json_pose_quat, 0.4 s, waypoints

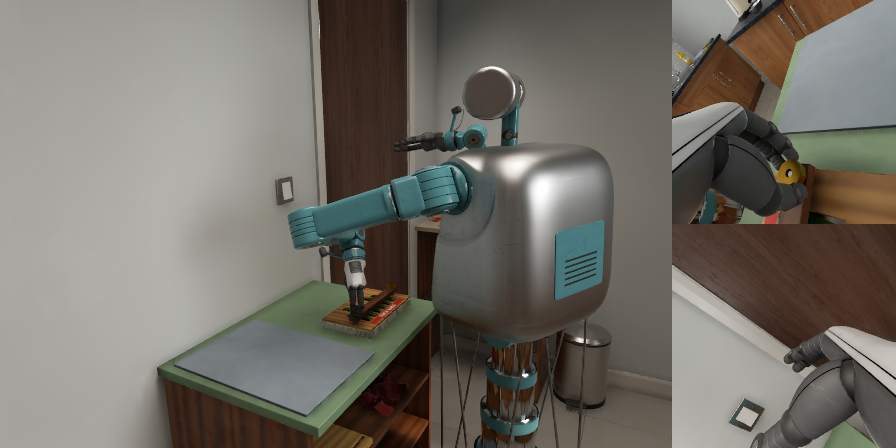R 464 -28 507, 37 93 -3, 90 -37 -23, 96, tips 15 -12 123, 21 106 124, 4 106 125. L 316 273 71, 0 0 -100, 93 -38 0, 23, tips 14 -28 124, 24 -65 125, 7 -66 125. Base. Camera -719 957 615, 83 -51 -23, -53 -85 -4
{"right": {"position": [0.464, -0.028, 0.507], "rotation": [0.452, -0.638, -0.331, -0.528], "gripper": 0.096, "thumb": [0.015, -0.012, 0.123], "index": [0.021, 0.106, 0.124], "middle": [0.004, 0.106, 0.125]}, "left": {"position": [0.316, 0.273, 0.071], "rotation": [0.001, -0.830, -0.558, -0.001], "gripper": 0.023, "thumb": [0.014, -0.028, 0.124], "index": [0.024, -0.065, 0.125], "middle": [0.007, -0.066, 0.125]}, "base": [0.000, 0.000, 0.000]}

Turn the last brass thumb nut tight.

{"right": {"position": [0.463, -0.028, 0.507], "rotation": [0.452, -0.639, -0.330, -0.529]}, "left": {"position": [0.315, 0.272, 0.071], "rotation": [0.002, -0.806, -0.592, -0.005], "gripper": 0.027, "thumb": [0.014, -0.026, 0.125], "index": [0.024, -0.067, 0.125], "middle": [0.007, -0.069, 0.125]}, "base": [-0.001, 0.000, 0.000]}
